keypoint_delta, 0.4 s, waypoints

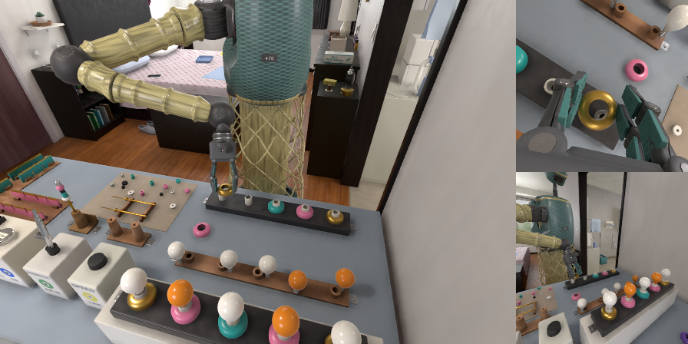R -111 558 652, 3 84 -54, -100 1 -5, 51. Camera 656, 0 61 79, 100 1 0

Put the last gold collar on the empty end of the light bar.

R485507510494500500505500501
